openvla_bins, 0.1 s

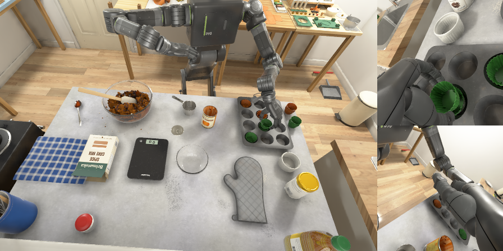R -24 -294 893, 20 49 85, 91 -41 2, 0, tips 64 96 80, 23 81 105, 5 84 111, -13 78 106, -32 68 91. L 419 -15 1008, -4 57 82, -66 -63 41, 53, tips 15 -13 124, 24 -81 126, 6 -82 126, -10 -42 59, -22 -41 53. Base. Camera 865, 4 -57 -82

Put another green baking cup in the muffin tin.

128 128 128 128 128 128 0 128 128 128 128 128 128 128 128 128 128 128 128 128 128 128 137 134 120 128 128 128 101 128 128 128 128 128 128 128 128 128 128 128 128 128 128 128 128 128 128
